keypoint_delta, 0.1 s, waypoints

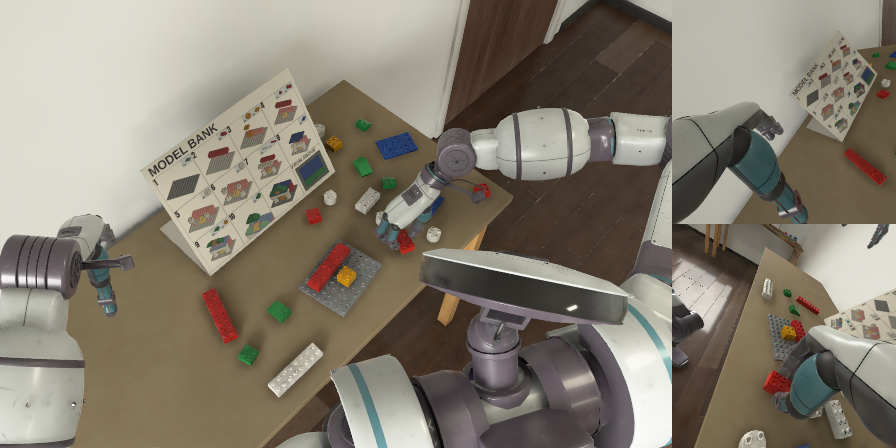R 152 1195 747, 0 100 0, -90 0 -43, 25, tips 22 35 153, 30 81 154, 6 81 154. L -398 908 501, 0 100 0, 27 0 -96, 119, tips 22 14 152, 30 -130 154, 6 -130 154. Base. Camera 1240, 0 84 55, 100 0 0

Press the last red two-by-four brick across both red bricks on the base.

R464463486489501489510501513t502527492i500482494m500491497 L499500499502500501502500501
